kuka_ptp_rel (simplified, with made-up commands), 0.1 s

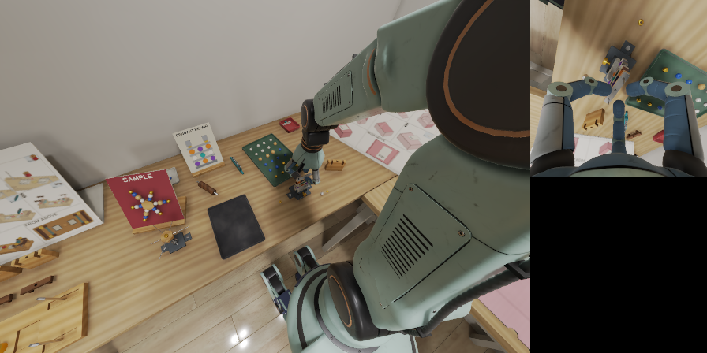R joints 19 -3 130 3 42 -21, 296 -108 99, 0 -3 -100, 100 2 0, 23, tips 0 -20 133, 17 10 133, -17 10 133. Torso joints 166. Base. Head -28 55. Camera 44 176 605, 51 -27 -82, -47 -88 0

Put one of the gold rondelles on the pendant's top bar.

PTP_REL {A1 0.14, A2 -0.47, A3 -0.30, A4 0.00, A5 0.76, A6 -0.36}
GRIP(23.4)
